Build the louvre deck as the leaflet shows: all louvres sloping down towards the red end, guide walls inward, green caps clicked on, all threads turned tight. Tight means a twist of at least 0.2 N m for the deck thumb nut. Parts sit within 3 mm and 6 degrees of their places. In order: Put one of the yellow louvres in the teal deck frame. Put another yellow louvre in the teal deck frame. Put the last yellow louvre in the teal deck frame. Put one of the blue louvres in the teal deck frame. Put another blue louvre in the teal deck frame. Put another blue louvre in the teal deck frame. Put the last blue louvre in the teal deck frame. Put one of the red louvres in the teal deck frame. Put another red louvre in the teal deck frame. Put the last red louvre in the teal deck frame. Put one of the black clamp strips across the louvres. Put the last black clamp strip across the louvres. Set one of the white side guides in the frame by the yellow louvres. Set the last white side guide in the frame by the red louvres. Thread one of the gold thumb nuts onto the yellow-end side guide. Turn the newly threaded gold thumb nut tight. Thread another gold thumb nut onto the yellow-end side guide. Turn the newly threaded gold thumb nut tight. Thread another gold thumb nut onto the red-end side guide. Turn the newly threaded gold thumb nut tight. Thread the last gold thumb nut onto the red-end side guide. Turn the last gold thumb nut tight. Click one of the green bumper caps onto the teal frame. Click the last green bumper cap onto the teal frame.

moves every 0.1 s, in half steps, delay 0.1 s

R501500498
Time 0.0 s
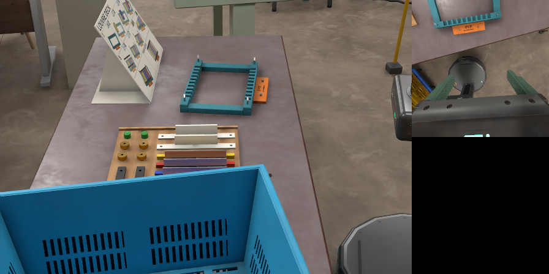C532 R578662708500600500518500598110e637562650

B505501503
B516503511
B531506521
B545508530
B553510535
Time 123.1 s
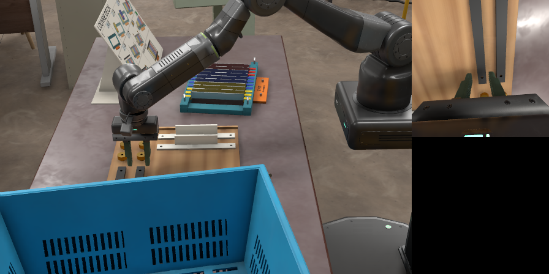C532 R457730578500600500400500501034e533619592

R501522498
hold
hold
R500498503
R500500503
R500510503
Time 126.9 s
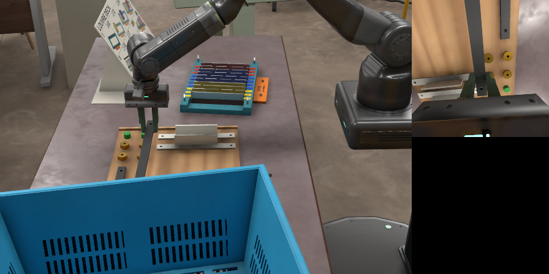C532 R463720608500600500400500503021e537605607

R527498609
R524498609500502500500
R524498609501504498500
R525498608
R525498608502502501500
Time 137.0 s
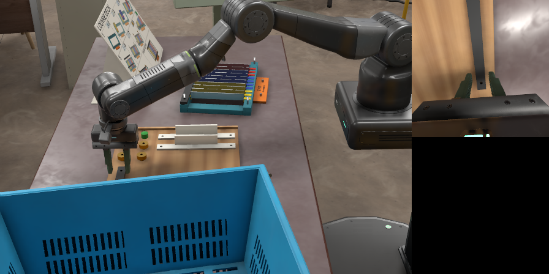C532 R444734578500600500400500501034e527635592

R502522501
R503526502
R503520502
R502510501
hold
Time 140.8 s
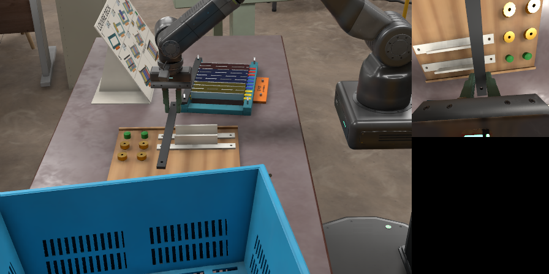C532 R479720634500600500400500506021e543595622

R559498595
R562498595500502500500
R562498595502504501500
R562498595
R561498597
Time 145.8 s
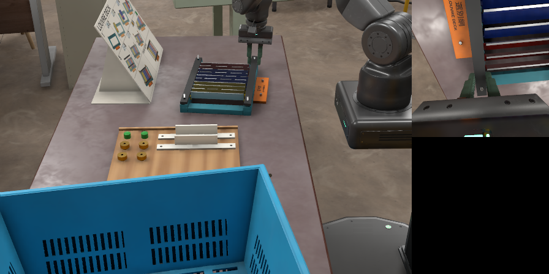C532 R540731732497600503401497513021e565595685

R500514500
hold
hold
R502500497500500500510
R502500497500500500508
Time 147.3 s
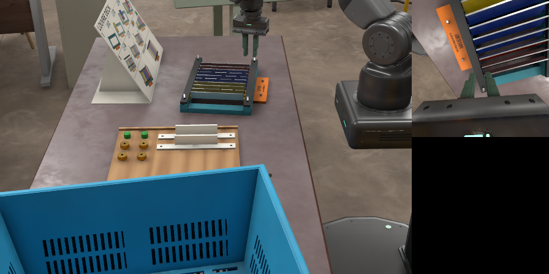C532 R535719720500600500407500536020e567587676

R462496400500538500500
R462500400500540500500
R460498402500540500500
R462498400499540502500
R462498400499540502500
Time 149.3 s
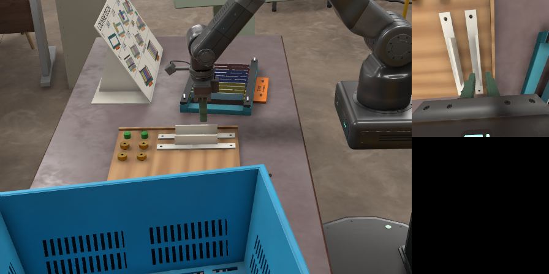C532 R498726630500600501500499600020e548589619

hold
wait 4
R502498501
hold
hold
R500514503
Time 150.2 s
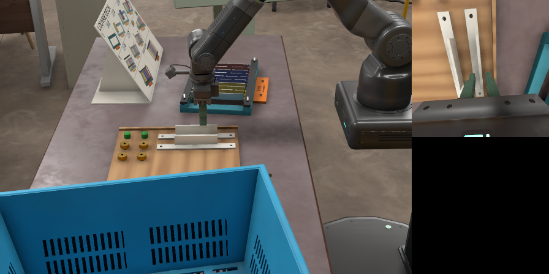C532 R498728630500600500500500600020e546591619

R500530503
R502536501
R503530500
R503518500
hold
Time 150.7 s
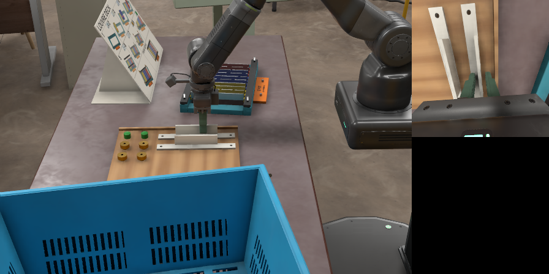C532 R498735630500600501500499600020e542595619

R502498501
R502498501500500500480
hold
hold
hold
hold
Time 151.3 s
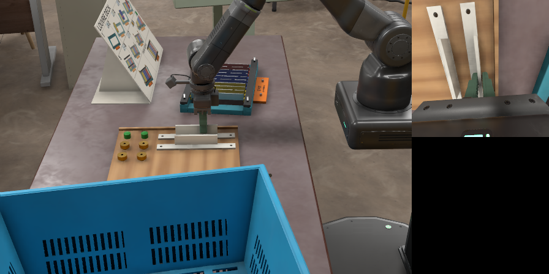C532 R498736630500600501500499600005e542596619

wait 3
R503474500
R503448502
R505428511500504500500
R508422523498506499500
R517432547498506499500
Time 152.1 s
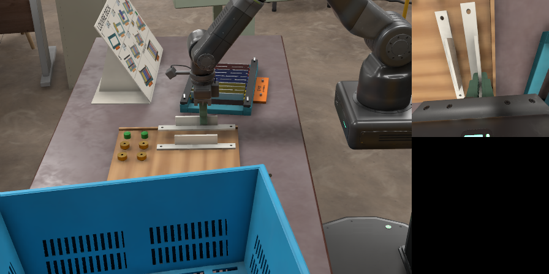C532 R498727631500600501501499600005e547590620

R527448572500508497500
R532470588501508498500
R535488595501508498500
R535498595501508498500
R533500591501508498500
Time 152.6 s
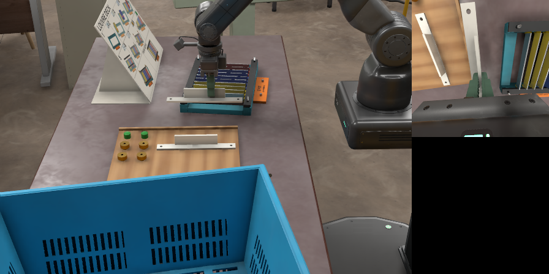C532 R505715650501600500508500600005e556582632

R529504576501506498500
R524508562501506498500
R517512547
R514514535500500500500
R509522519
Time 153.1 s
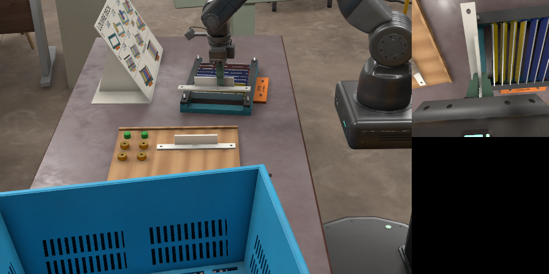C532 R511717669503600500514500599005e556583643

R504524508
R502516501
hold
hold
hold
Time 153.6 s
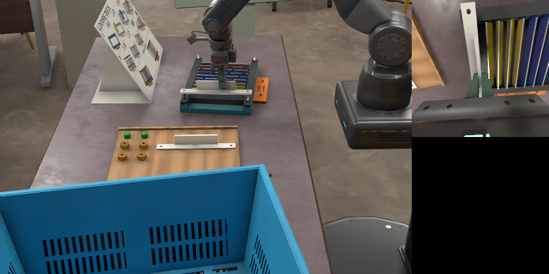C532 R513722672503600500513500599005e554585645

hold
hold
hold
R502498497
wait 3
R500502500
R500506500
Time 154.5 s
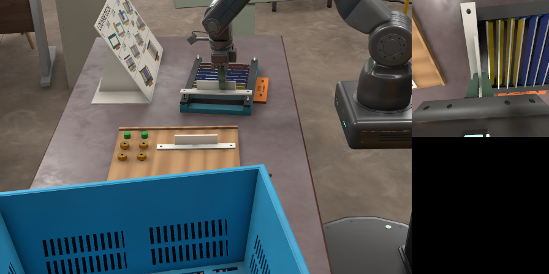C532 R513722671503600500513500599005e554585645

R502508501
R502508501
R501506498504500501500
R501504496507500500500
R501506496
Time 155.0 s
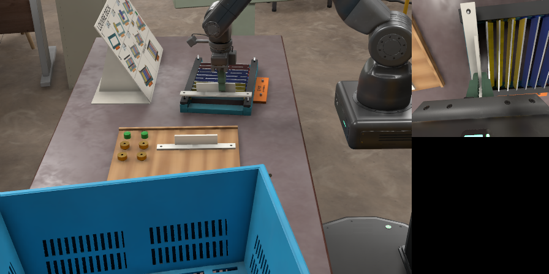C532 R512724672503600501513499599005e552586645

R503510500
hold
hold
hold
R501502498
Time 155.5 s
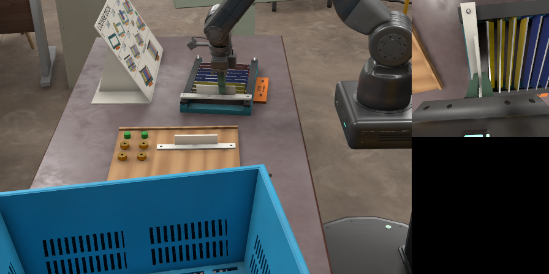C532 R512726671503600503513497599005e551587644

R500506497
R500508497
R501508498
R502506501498500503500
R503506502495500506500
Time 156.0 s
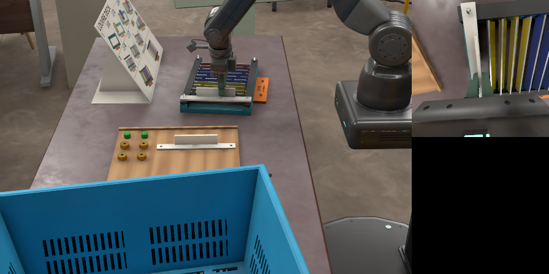C532 R512728671502600503513497599005e550589644

hold
hold
hold
R501500498499500502511
hold
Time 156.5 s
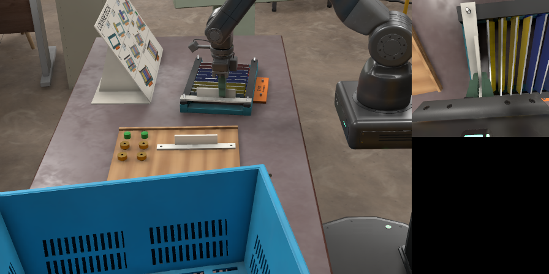C532 R512728671500600501513499599005e550589646

hold
hold
hold
R503498500
R503484500500500500500
R501460498
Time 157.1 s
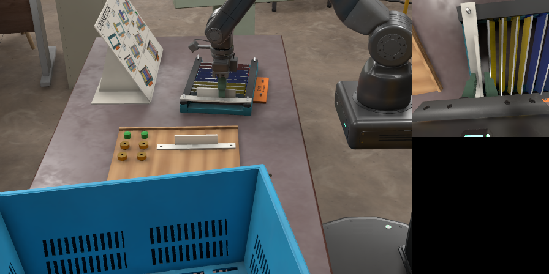C532 R512729671500600500513500599016e550589646

R497448478500498500504
R487454443500496500500
R481470414500494500500
R474486399500492500500
R475494395500492500500
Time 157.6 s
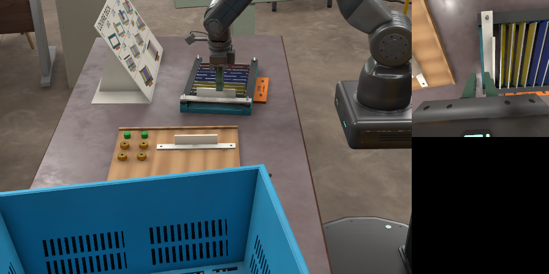C532 R510719661500600500511500599020e556583638

R474498394500492500500
R474498394500494500500
R474500397500494500500
R477504406499494502500
R480510419497494500500
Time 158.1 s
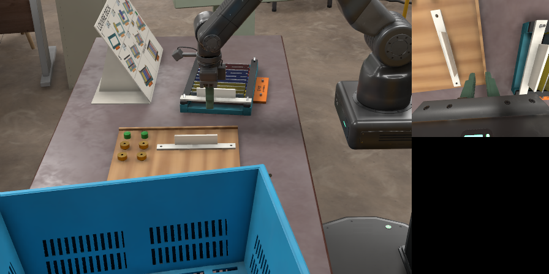C532 R502718633500600501504499600020e554583622

R484520434497496500500
R489530450
R494534468
R497534483500498500500
R499526494
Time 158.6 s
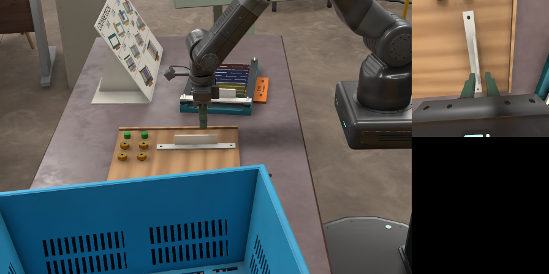C532 R498724617500600500501500600020e550589612

R501514498
hold
hold
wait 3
R503498502
hold
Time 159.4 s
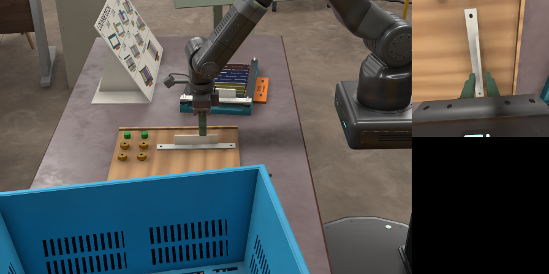C532 R498728616500600500500500600020e548591611

hold
hold
R500514500
R499530502
R500536500
R502530501
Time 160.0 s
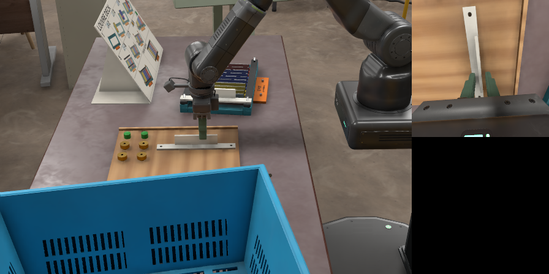C532 R498732616500600500500500600020e546593611

R502518501
hold
hold
R503498500500500500480
hold
hold
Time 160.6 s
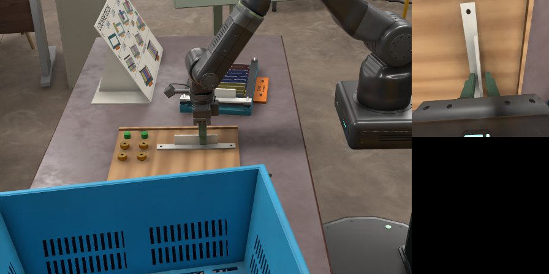C532 R498736616500600500500500600020e543596610

R502498501
hold
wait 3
R502472501500502500500
R502442504500510500500
R504420515499534502500
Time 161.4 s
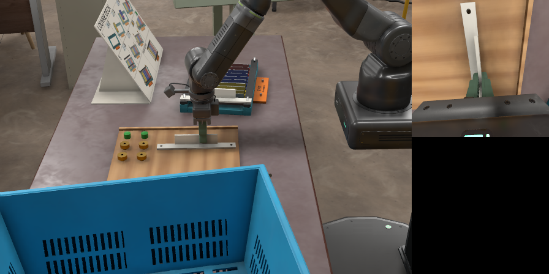C532 R498734616500600500501500600005e544595610

R505418534500558500500
R508432563500572500500
R511454590500578500500
R514478607498582499500
R513492611498584499500
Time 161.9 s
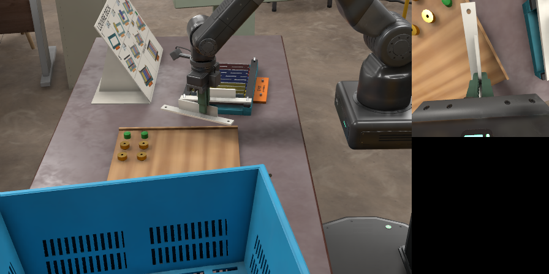C532 R499716629500600500550500587005e554583620

R513498614500584500500
R513498614501582498500
R515498612501582498500
R515498612500584500500
R515498612502584501500
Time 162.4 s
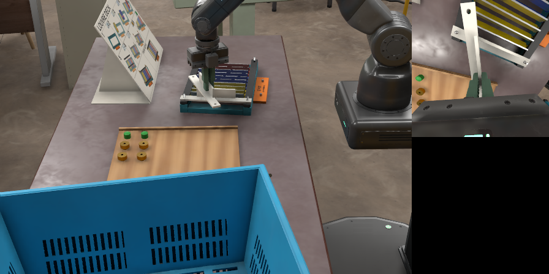C532 R503715659501600499596500527005e554583637

R515498612502582501500
R515500612500582500500
R515500612500584500500
R513498614500584500500
R512496613502582501500
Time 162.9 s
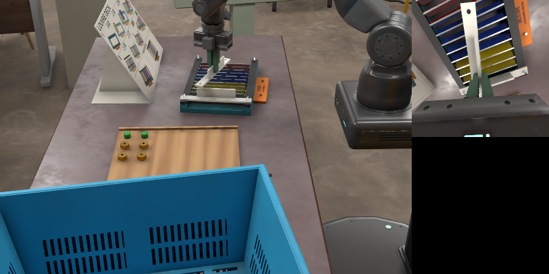C532 R506716689500600498588499452005e555586654

R513498611502582501500
R513498611502584501500
R514498609500582500500
R515500605500578500500
R513502594502570501500
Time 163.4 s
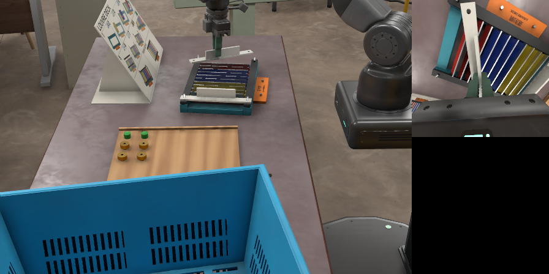C532 R509715719498600499530499404005e557592671

R509506579502558501500
R508510560502536501500
R506516542
R505520524500504500500
R503526510
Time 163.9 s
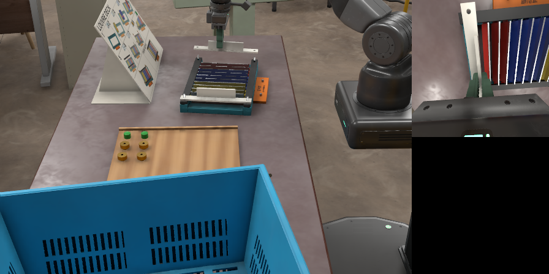C532 R512718739497600500487499401005e557600683

R503516502
R501504498
hold
hold
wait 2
R502498497
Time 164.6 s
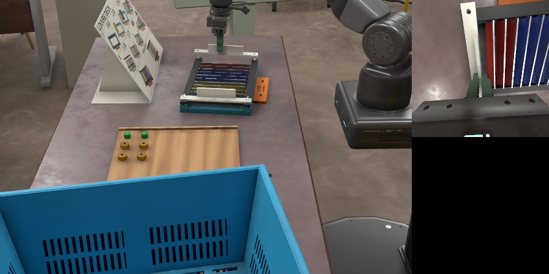C532 R512722740497600500486499401005e556603684

hold
hold
R502496497
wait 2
R501502498
R501508498
R501508498
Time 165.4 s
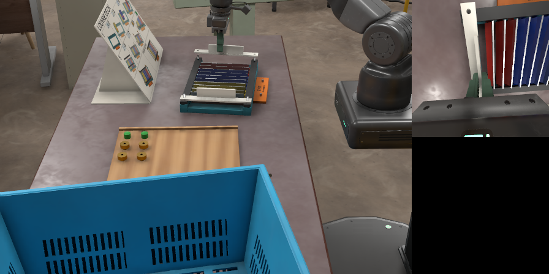C532 R512722740497600500486499401005e556602684

R501506498503500500500
R502504497506500499500
R501502496507500500500
R501504496
R501508498503500500500
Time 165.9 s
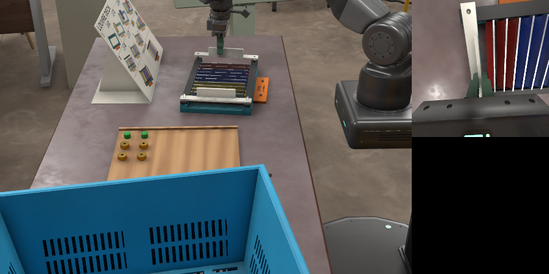C532 R512724740498600503486502401005e555603684

hold
hold
hold
R502502497
R502506497
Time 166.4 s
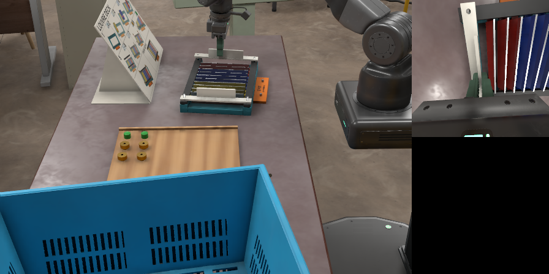C532 R512726740498600504486503401005e554604684

R502508497
R502506497
R501506498496500499500
R500504500492500497500
R500504500492500497500
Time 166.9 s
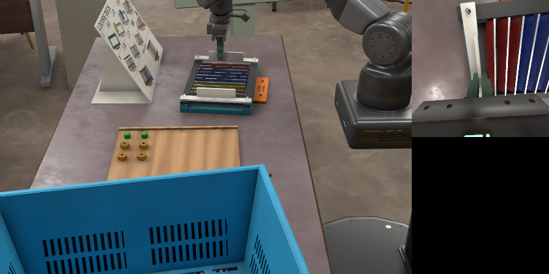C532 R512728740499600502487502401005e554605685

hold
hold
R501498498502500501511
hold
hold
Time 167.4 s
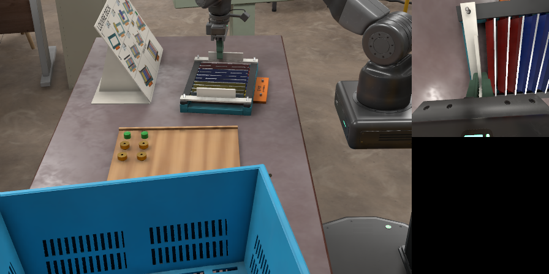C532 R512728740500600500487500401005e553607686

R501498498500500500500
hold
hold
R501494498
R501470498500496500500
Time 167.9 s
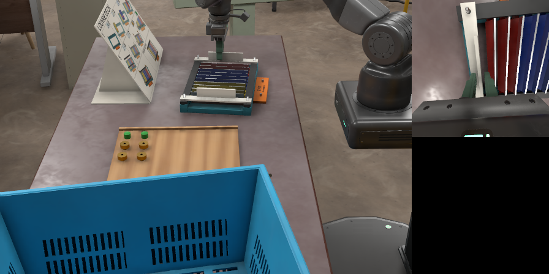C532 R512728740500600500487500401016e553607686

R499448492500490500522
R486442462500470500500
R472456430500448500500
R463474408500436500500
R459488400500434500500
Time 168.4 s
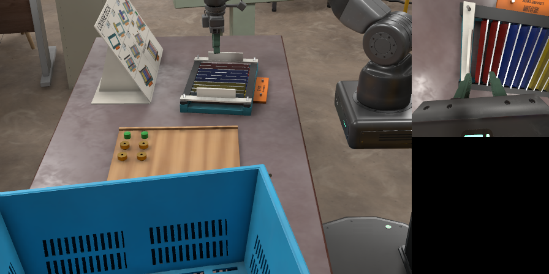C532 R507718730500600500514500401038e555599679

R458496398500434500500
R458498398500434500500
R458498398500434500500
R457498399499434502500
R457498399499434502500
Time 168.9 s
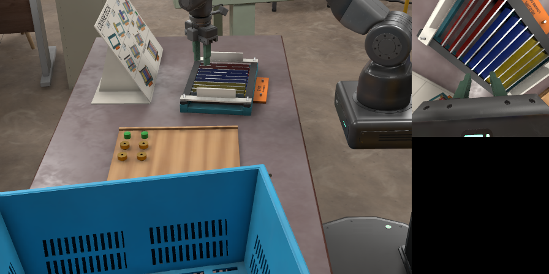C532 R495717703500600500569500427038e550595663

R457498399500434500500
R458498398500434500500
R458498398500434500500
R457498399500434500500
R457498399498434499500
